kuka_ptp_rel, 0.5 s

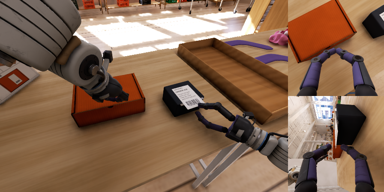R joints 70 61 -112 116 28 4 -117, 447 -135 77, 57 82 -6, -4 -5 -100, 23, tips 0 -20 146, 0 20 147. L joints 142 14 -116 129 -61 2 -68, 401 147 137, 50 0 -87, 0 -100 0, 0, tips 0 7 145, 0 -6 146. Torso joints 414. Base. Head 9 44. Camera 110 11 447, 71 11 -69, 15 -99 0

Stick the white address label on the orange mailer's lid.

R: PTP_REL {A1 1.59, A2 -4.09, A3 -0.11, A4 -4.18, A5 -0.05, A6 -0.60, A7 2.62}
R: GRIP(23.7)
L: PTP_REL {A1 0.01, A2 -0.09, A3 0.04, A4 0.11, A5 -0.02, A6 -0.05, A7 0.19}
